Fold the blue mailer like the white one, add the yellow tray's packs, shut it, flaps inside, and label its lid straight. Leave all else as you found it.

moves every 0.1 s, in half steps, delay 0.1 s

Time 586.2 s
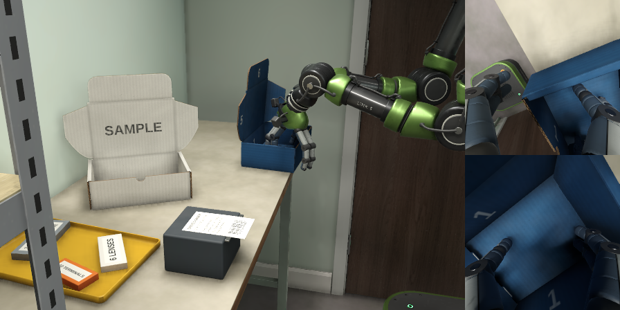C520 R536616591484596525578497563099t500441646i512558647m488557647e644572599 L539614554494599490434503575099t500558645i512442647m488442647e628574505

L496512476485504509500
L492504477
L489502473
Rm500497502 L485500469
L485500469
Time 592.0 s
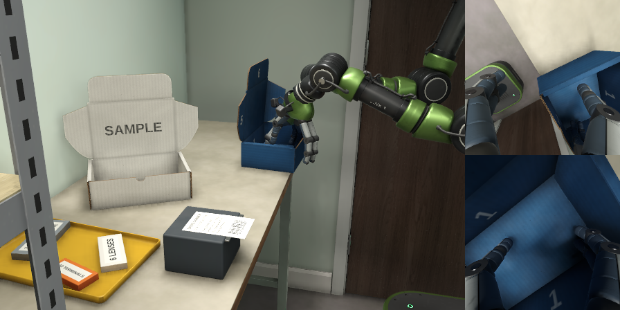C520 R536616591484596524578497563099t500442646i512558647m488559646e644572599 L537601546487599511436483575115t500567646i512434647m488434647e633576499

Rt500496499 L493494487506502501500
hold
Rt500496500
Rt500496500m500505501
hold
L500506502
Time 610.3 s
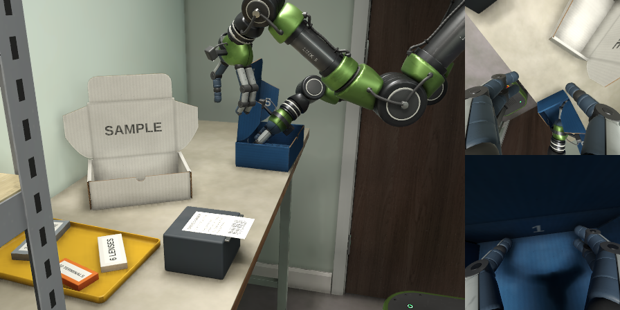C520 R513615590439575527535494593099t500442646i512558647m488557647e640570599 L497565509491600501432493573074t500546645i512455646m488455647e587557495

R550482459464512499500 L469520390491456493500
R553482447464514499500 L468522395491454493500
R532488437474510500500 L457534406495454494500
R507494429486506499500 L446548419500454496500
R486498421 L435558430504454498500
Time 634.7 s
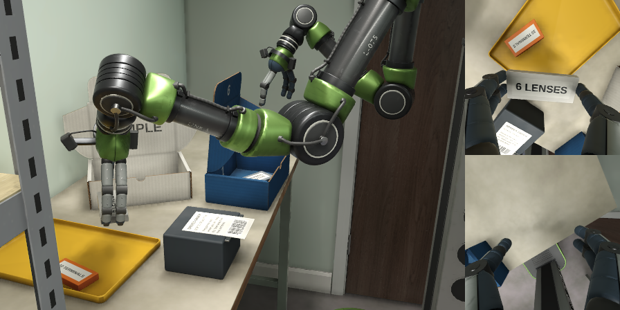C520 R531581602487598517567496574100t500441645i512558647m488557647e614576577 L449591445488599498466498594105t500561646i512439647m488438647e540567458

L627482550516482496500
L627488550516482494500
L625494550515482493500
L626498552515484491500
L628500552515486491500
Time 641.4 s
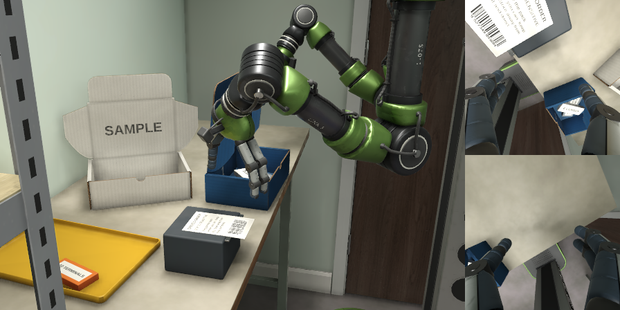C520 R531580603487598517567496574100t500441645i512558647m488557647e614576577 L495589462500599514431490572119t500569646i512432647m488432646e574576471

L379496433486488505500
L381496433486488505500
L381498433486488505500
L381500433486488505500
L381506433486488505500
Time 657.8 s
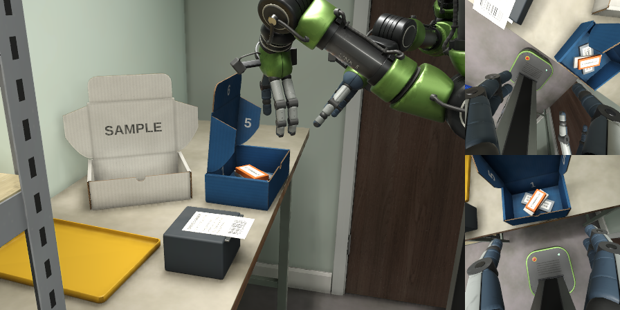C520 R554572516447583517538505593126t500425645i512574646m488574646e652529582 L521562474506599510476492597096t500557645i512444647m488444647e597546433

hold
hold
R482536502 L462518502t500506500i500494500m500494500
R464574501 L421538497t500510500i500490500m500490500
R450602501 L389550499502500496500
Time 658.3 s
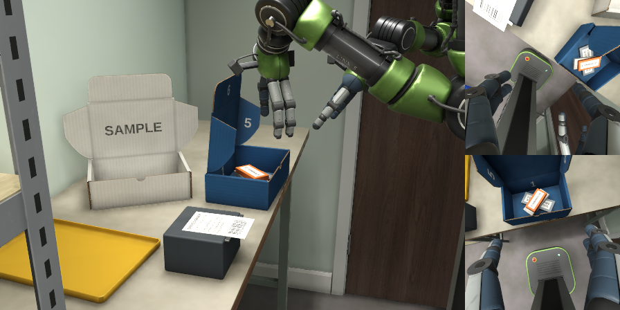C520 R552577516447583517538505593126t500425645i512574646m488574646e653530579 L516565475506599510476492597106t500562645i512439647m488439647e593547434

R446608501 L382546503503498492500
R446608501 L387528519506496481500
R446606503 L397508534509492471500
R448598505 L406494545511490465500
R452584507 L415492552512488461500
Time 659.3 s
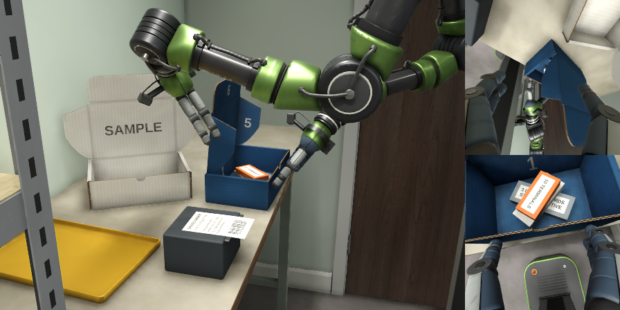C520 R532609518447583517537504593126t500424645i512574646m488574646e645540557 L484571496542587524463492593116t500567645i512434647m488434647e549541445

L550514558
L549514529
L545512506
L539512492
L539512488
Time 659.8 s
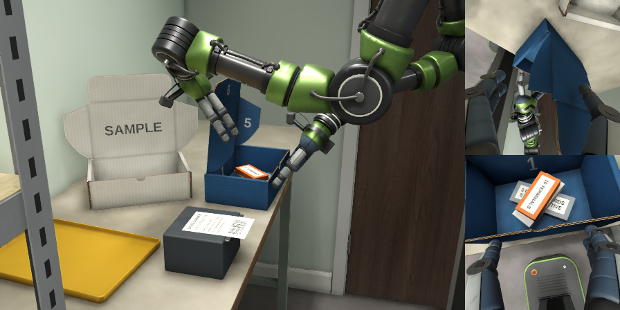C520 R532609518447583517537505593126t500424645i512574646m488574646e645540557 L494574503543586526462492592116t500567645i512434647m488434647e556543446

Rt500502501 L537516488
L537518488
L537520488
L537522488
L537526486
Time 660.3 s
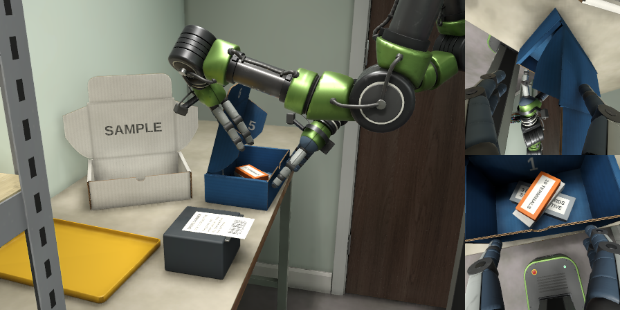C520 R532609518447583517537505593126t500425645i512574646m488574646e645540557 L501578501543586526462491592117t500569645i512434647m488434647e564545443

R504496500 L535528487t500498501
R526484494 L537534486t500497501
R549470485 L537538488
R568460479 L537544488t500496502
R572452477500500498500t500499499 L533546491t500495502
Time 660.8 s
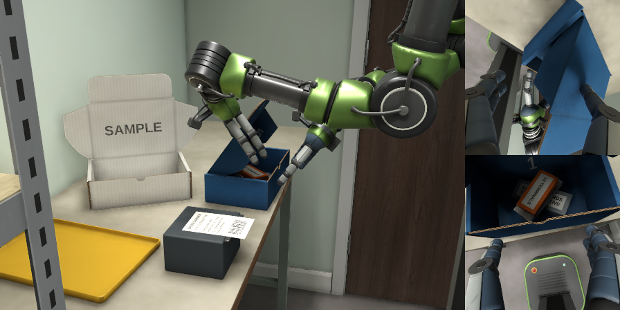C520 R538605516447583517538504593126t500426646i512574646m488574646e648538563 L508585498543586526462491592118t500569645i512434647m488434647e572547440

R566442478501496490500 L527550491
R553434483502494482500 L523552492
R537428488502490474500 L517554492t500496501
R523430492501488470500 L514552495
R513450493502490478500 L510538495
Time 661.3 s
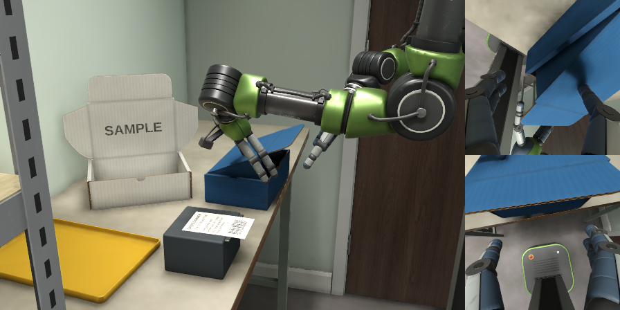C520 R549591513458589516533499594126t500425645i512574646m488574646e650536569 L513596497543586526462491592115t500566646i512434647m488434647e577547439

R508474495501494488500 Lt500498500
hold
R502498500 Lt500499500
hold
hold
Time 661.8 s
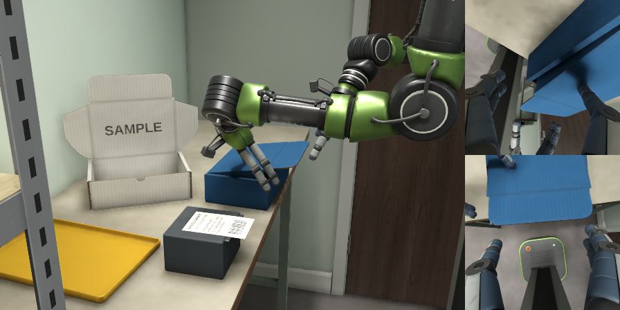C520 R550588513462591515531497595126t500425645i512574646m488574646e649536567 L514598497543586526463491592115t500566646i512434647m488434647e578547438

R480480506500496498500
R459464512500494496500 Lt500499500
R439468518499494492500
R435490518497496488500
R447518515494500484500 Lt500500501
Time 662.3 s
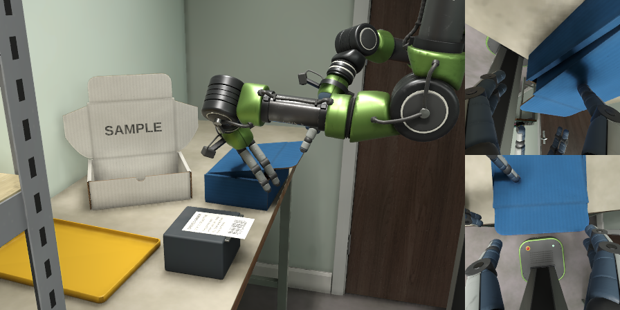C520 R542584515466593513527496596126t500425645i512574646m488574646e645540557 L514598497543586526462491592115t500566645i512434647m488434647e578547438

R467536511494504482500 L498496502498500500500
R484546506494506482500 L487476513494500505500
R496546502494508484500 L476456526489498509500
R500532500 L474458543479498516500
L477472554470496523500t500500499
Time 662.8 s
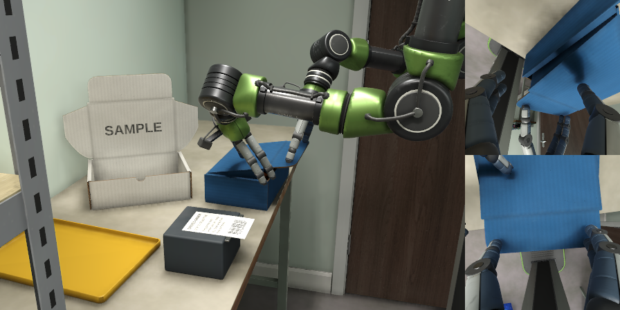C520 R537592516478597510531497595126t500425645i512574646m488574646e638543551 L510593500539590521462495592115t500566646i512434647m488434647e575547440

Rt500500501 L482488562465496529500t500501499
L484494564465496531500
Rm500499501 L486496564465496531500
R502500500 L486500562465494529500
Rt500501500 L485510556468496527500
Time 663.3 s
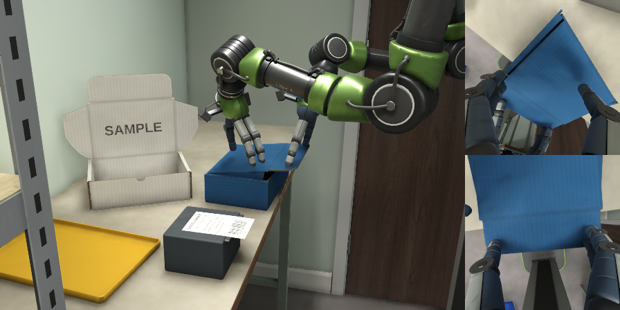C520 R537593516478597510531497595126t500424646i512574646m488574647e638543551 L505592513518598496459511590116t500567645i512434647m488434647e570546447

L488522545474496523500
L493534529483498516500
R504504498 L499538512
R508522497501500506500 L500528502
R512544495503500514500m500500499 L504518496
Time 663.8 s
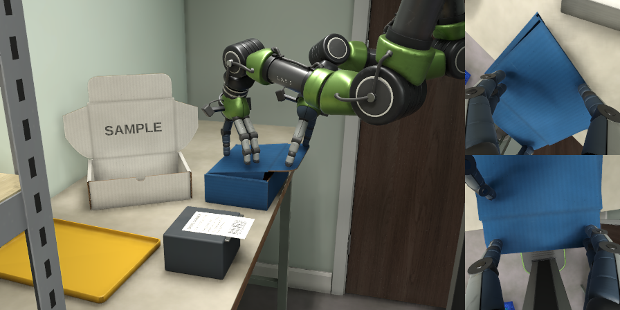C520 R538594516477597510531497595126t500425646i512574646m488574647e639543551 L503597520507599485456516588115t500566645i512434647m488434647e568545452

R514558497504500522500
R510558497507500529500
R506550501509500535500
R504542502512500541500
R502538504514500543500m500500501
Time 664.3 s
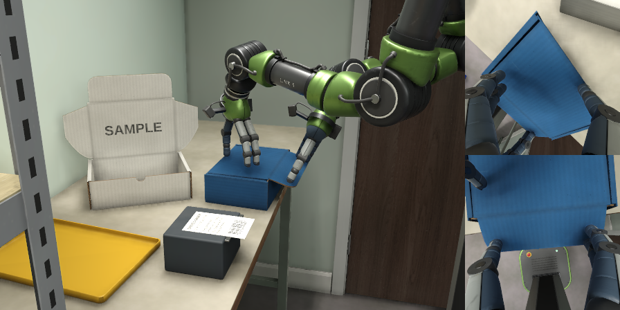C520 R539604516456589515532499595126t500424645i512574646m488574646e646540559 L503597519506599487455515588115t500567645i512434647m488434647e569545451

R500534502514500541500
R498524500511500529500
R500514498505500512500
R510506495495502490500 Lt500501501
R523500492487506473500t500502501i500500501m500498501
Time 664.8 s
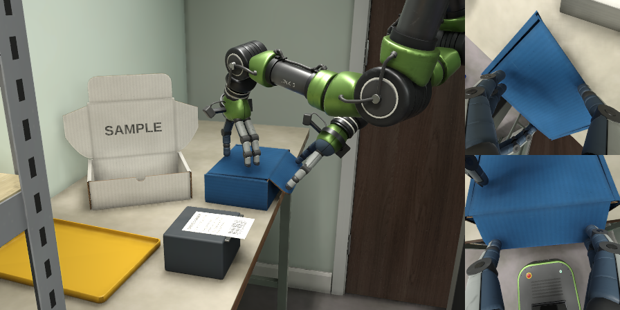C520 R539608516442579520532500595126t500424645i512574646m488576646e647538565 L503597519506599487455514588115t500566645i512434647m488434647e569545451

R531496489482510464500
R533494489482510460500t500503501i500499501 Lt500502500
R525492492482508458500
R515488493482506458500t500502501 Lt500502499
R506486495484502455500
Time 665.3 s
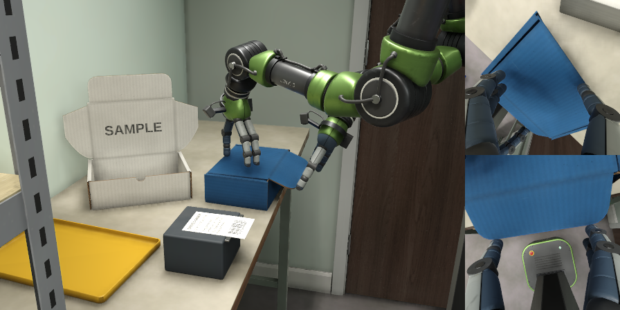C520 R546607514468594511538502592126t500426646i512574647m488574647e647539560 L503597519506599487455514588115t500567646i512434647m488434647e569545451

R502484498484500455500t500499500
R498484500486498455500
R498484500486500459500 Lt500502500
R498490500491500471500
R498494502494500484500 Lt500503500
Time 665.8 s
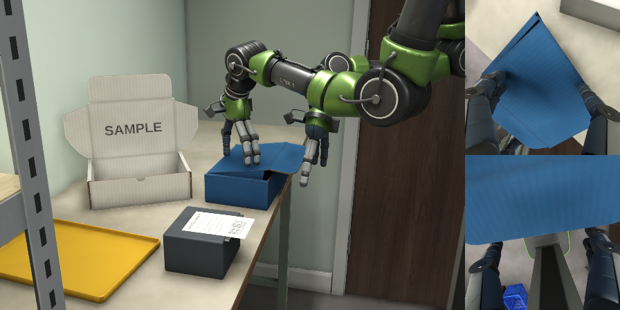C520 R547604513497600501539500592126t500425646i512574647m488574647e639543550 L503597519506599487455514588116t500567646i512434647m488434647e569545451

hold
Lt500503499
R500500500
hold
R496496500500500498500 L502514498
R492488503499500494500 L500514498
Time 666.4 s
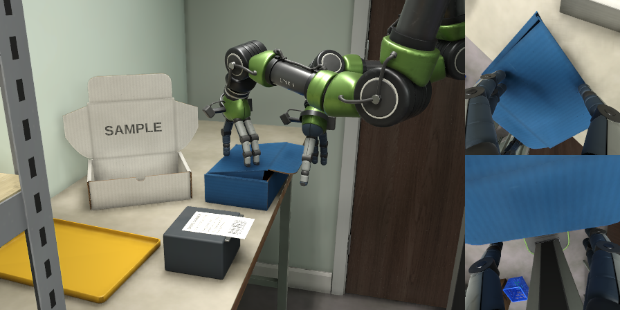C520 R547604513500600500539500592126t500425646i512574647m488574647e637544549 L503597519506599487455514588116t500568645i512434647m488434647e569545451

R486484505497500492500
R483488508497500492500 Lt500502500
R479494508497500494500 L500512496491500495500
R476500506 L498510496487502493500t500501500m500501500
R475500508 L498506498481504494500
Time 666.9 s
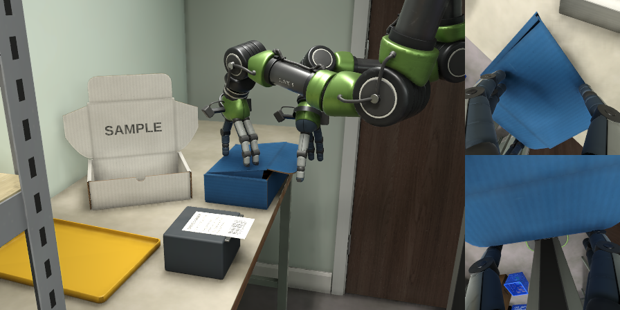C520 R544602514505600498538500592126t500425646i512574647m488574647e633545547 L502597519507599486455516588119t500570645i512434647m488434647e568545452

R471500511502500502500t500499499i500500499 L498502502473508493500
R469498511503500506500 L498498504467512493500t500497501
R467496511503500510500 L499496506463514493500t500495502
R465494511503502512500 L501496506461516494500t500493502
R465492511506502516500 L502498504461518494500t500492503
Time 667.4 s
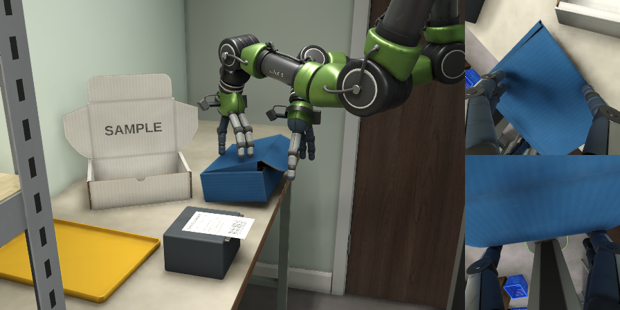C520 R538601516501600500538500593126t500426645i512573646m488574647e630546546 L500594521506594468460532586120t500572644i512434647m488435647e561542460

R463492512506500518500i500501500 L504500504463518493500t500492503
R465492511506500520500t500498500 L504504500467516493500t500492503
R465496511506502520500 L504508498471512493500t500493502
R465498511506502520500 L501510494475510494500
R471500509506502516500 L501506494481506494500
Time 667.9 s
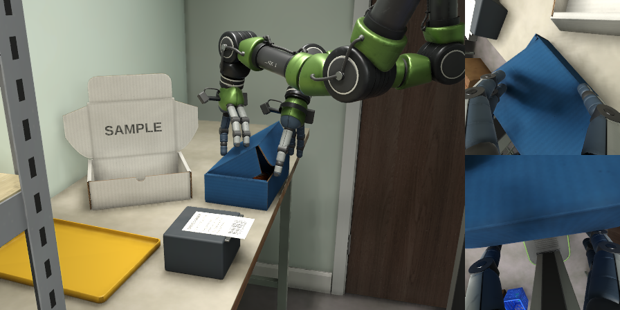C520 R531600519488599504538501592126t500423645i512574646m488574647e630546546 L499592523503587451468547582114t500566646i512434647m488434647e557538468

R482500504
R492500501t500501500 Lt500497501
Lt500497501
Rt500502500 Lt500498501
hold
L505512487494500497500
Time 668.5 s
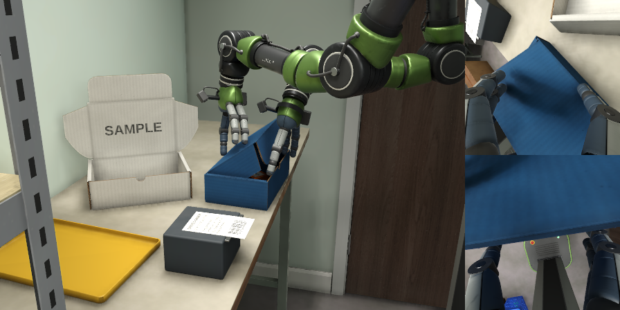C520 R529600519484599505538501592126t500425645i512574646m488574647e630546546 L499592523503586449470550581115t500566646i512434647m488434647e556538470

R500500498500500502500 L507514485500498496500
R500500496502502504500i500500501 L510518483508496497500
L512520479514492497500t500498501
R500498496502502504500 L516522478520488496500
R502498496503502512500i500499500 L516524478524486496500
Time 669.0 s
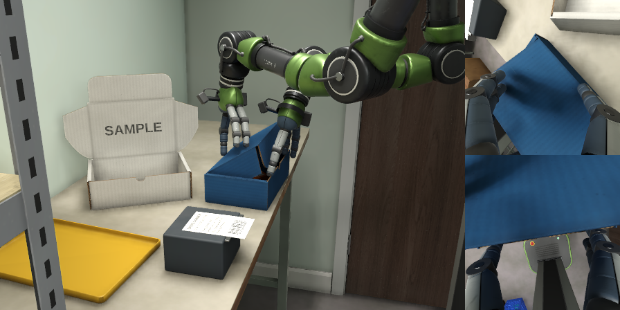C520 R529601519482598506539501592126t500426645i512575647m488574647e630546547 L500593522505590457466542584116t500567646i512434647m488434646e559540465

R504498496506502520500t500499500 L516526480526486496500
R508498495506502524500i500499500 L516528480526488498500
R512498495506500524500 L516526482524490498500
L515522487516494496500
R504498498503502510500t500499500
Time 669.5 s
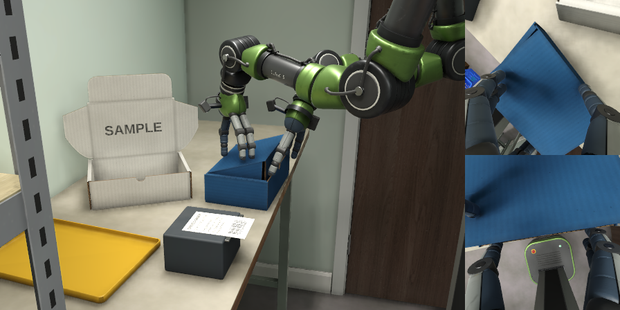C520 R530600518469595510538502592126t500425646i512574647m488574647e638544550 L501596520508597477458524588117t500568645i512434647m488434646e565544455

R500498500500502504500
L507512493498500496500
hold
Rt500499499 Lt500495501
R511492493i500500499 L511514493502498500500m500500501
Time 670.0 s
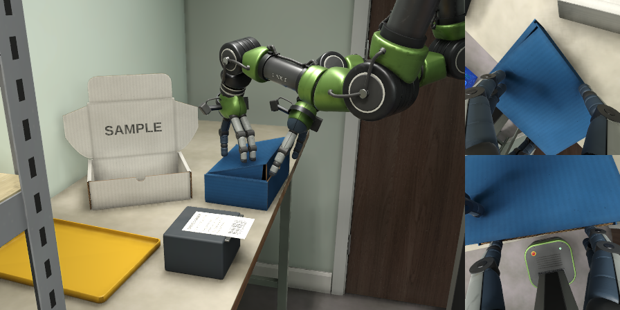C520 R530601518468594511538502592126t500425646i512574647m488574647e638543550 L501596520508597479458523588117t500568645i512434647m488434646e565544455

R535484483 L513522491512494503500
R551476485 L517526488521492508500
R558470500i500501500 L519530488525490510500
R552468523t500501500 L521530488527490511500m500502501
R544468540 L519530490527490511500m500503501
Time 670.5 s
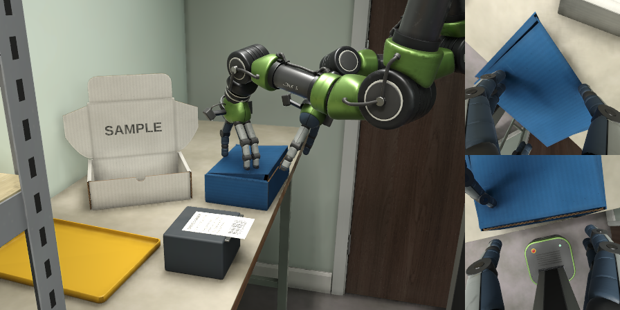C520 R539595518467594511539503592126t500424645i512574646m488574647e646540554 L503600519502600495451505587117t500568645i512434647m488432647e573546447

R533470553 L517526492521492510500t500495502
R524472560 L514520495513494505500m500503500
R514476567 L512510495506498501500
R507478572 L510494495504498498500t500502499
R503478574 L508472495502500498500t500503499m500504501
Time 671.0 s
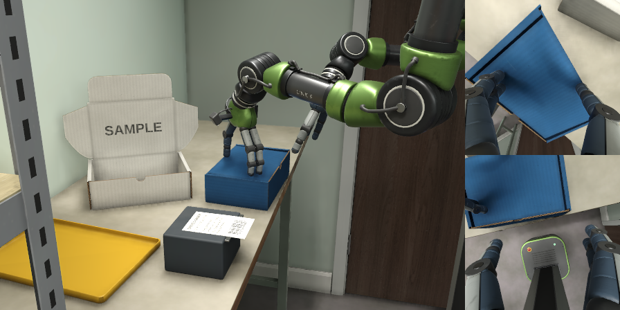C520 R544590531467594510539503592126t500425645i512574647m488574647e655537545 L505600519498600502449497586113t500564646i512433646m488434647e577547443

R503478574 L504454498500500498500t500503499
R504482560 L500452498m500499500
R503490536 L500470498
R502496516
L502496500
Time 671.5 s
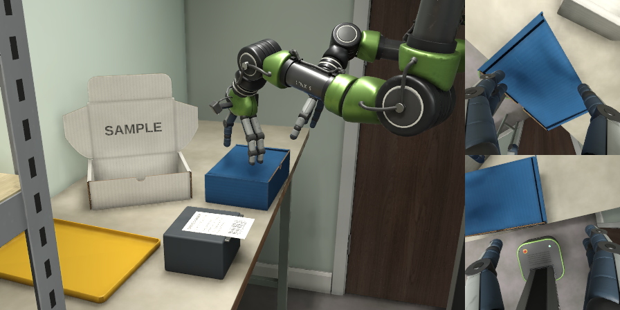C520 R544587542467594510539503592126t500425645i512574647m488574647e654537534 L505593518499600502449498586115t500567646i512434647m488435647e576547443

L502498500
hold
R502500498
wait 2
R504500498
L502498498
hold
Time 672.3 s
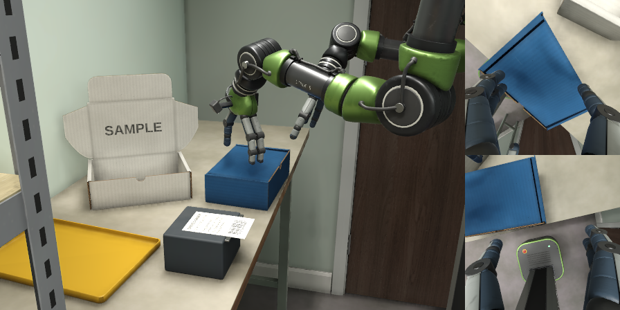C520 R545587542468594511539503592126t500425645i512574647m488574647e654537534 L505593519499600502449498586115t500567646i512434647m488435647e576547443

hold
hold
B496500502
L502500500 B486500507
B472501514
B459501521
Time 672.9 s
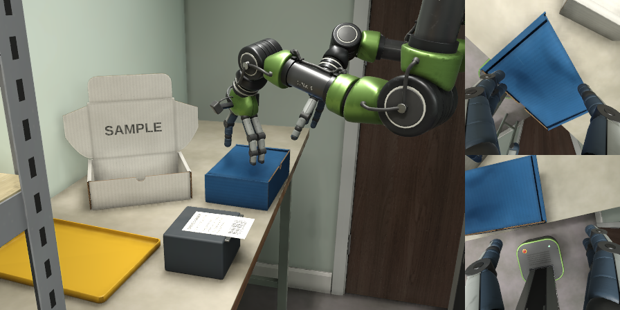C520 R546587541468594510538503593126t500425645i512574647m488574647e659537533 L507594516499600502448498585115t500567646i512434647m488435647e583547440

B449500527
B442500530
B441500530
B444500528
B452499525
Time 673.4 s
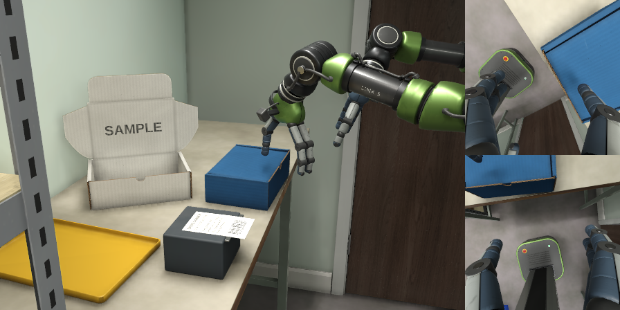C520 R571586525466594507528503596126t500425645i512574647m488574647e682537530 L535593497498600502439498579115t500567646i512434647m488435647e617547430

B462500520
R494502501 B475500514
B489500506
hold
hold
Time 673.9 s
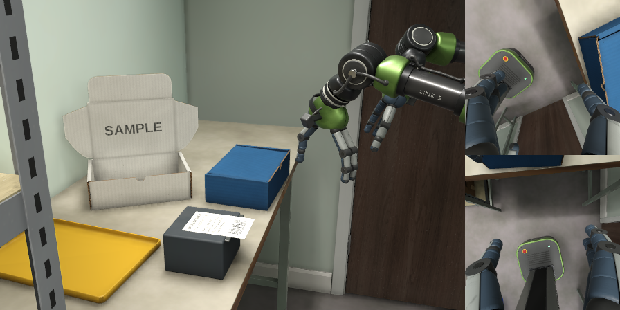C520 R584586519466594505522503597126t500425645i512574647m488574647e691537530 L549592489498600502435497576115t500567646i512434647m488435647e631547427

hold
hold
hold
Rt500504500i500496500m500497499 L501496488492512505500t500497500i500503500m500502500 B500500500
Rt500513500i500488500m500489499 L492498479487526509500t500488500i500511500m500511500
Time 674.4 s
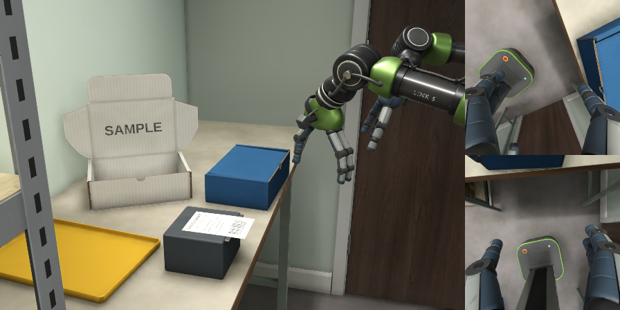C520 R583587519466594505523503597126t500425645i512574647m488574647e692537530 L547593489498600501435498576115t500567646i512434647m488435647e631547427

Rt500513500i500488500m500489499 L485500471481536512500i500512500
Rt500512500i500489500m500489500 L485502467479538514500t500489500i500511500m500511500
Rt500512500i500489500m500488500 L487500467479538514500t500489500i500511500m500511500
Rt500512500i500489500m500488500 L489500467479538514500t500488500i500512500m500511500
Rt500512500i500489500m500489500 L489498467479538514500t500489500i500512500m500511500
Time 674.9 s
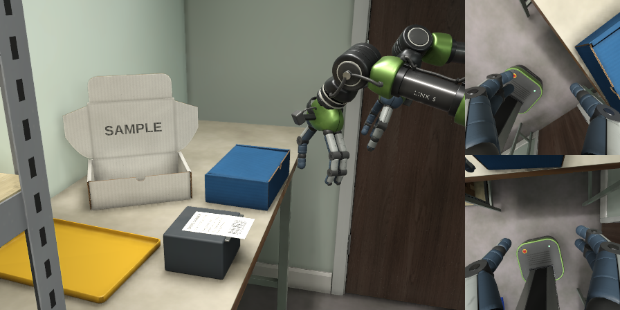C520 R582587519466594505522503597095t500444645i512556647m488556647e691537530 L544593483488599489457505590083t500550646i512450647m488450647e631547427

Rt500512500i500489500m500488500 L489500467479538512500t500489500i500512500m500511500
Rt500512500i500489500m500488500 L487500467479538512500t500488500i500512500m500511500
Rt500512500i500489500m500488500 L487500467479538512500t500488500i500512500m500512500
Rt500512500i500488500m500488500 L487500467479538514500t500498500i500502500m500502500
Rt500512500i500488500m500488500 L489500467477538514500t500490498i500508499m500508499
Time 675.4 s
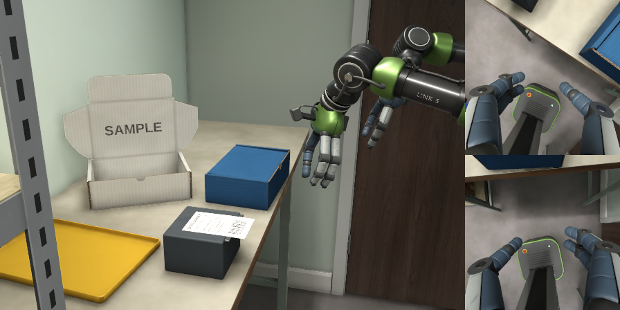C520 R582587519466594505522503597060t500462646i512540647m488539647e691537530 L541593475474594479484517597049t500533646i512467647m488466647e632547426

Rt500512500i500488500m500488500 L489500467477538514500t500498500i500501500m500502500
Rt500512500i500488500m500488500 L491500467479538514500t500490498i500508499m500508499
Rt500505500i500487500m500488500 L489500465479538514500t500500501i500502500m500503500
Rt500505500i500494500m500495500 L489500465479540514500t500495499i500504499m500504499
Rt500504500i500494500m500495500 L487502465479538512500t500503501i500499500m500499500
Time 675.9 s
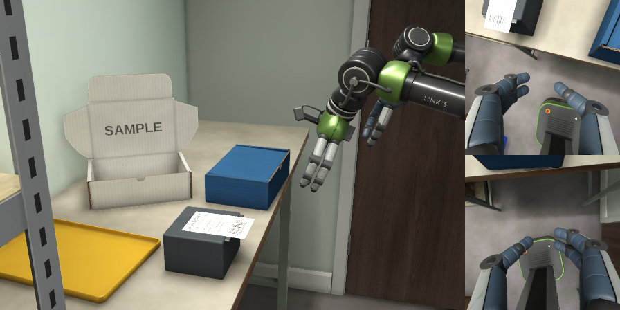C520 R582587519466594505522503597028t500477646i512523647m488522647e691537530 L537593468457587475509532594037t500527645i512473646m488472646e635547424

Rt500505499i500497499m500497499 L489502465479538512500m500499500
Rt500502500m500498500 L489500467479538512500
Rm500499500 L489500465477538514500
Ri500499500 L489500465477538514500
R494500503 L489502465479538514500
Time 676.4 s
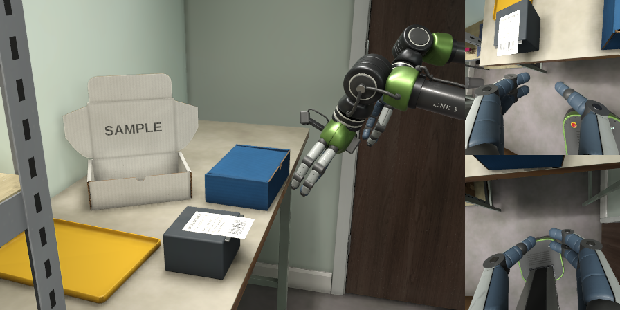C520 R582587519466594505522503597021t500481645i512519646m488519647e691537530 L534593461442578476531548582040t500529646i512472646m488472646e639548422

R463498516501500492500 L487500465479538514500
R427498533502500484500 L487500465479538514500
R400498546504500478500 L487502465479538514500
R389500553504500476500 L485502465479538512500
R387498553504502478500 L487502465479538512500
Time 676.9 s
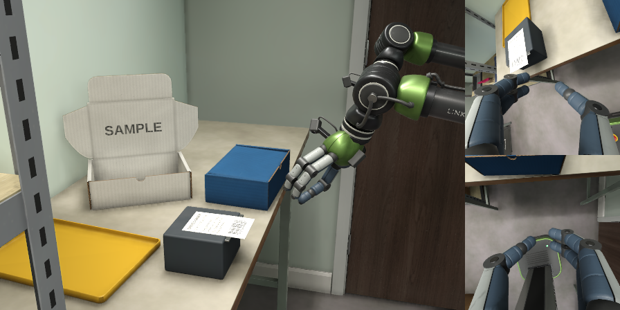C520 R570587525475597506522500597021t500481646i512518646m488519647e669545529 L531593453428568484546564562040t500529646i512472646m488472646e643547420

R389498555504502480500 L489500465477538514500
R393496552502502482500 L489500465477538514500
R393496554502502482500 L488500463477538514500
R393498554500502484500 L489500465479538514500
R391498555501502486500 L486502463479538514500
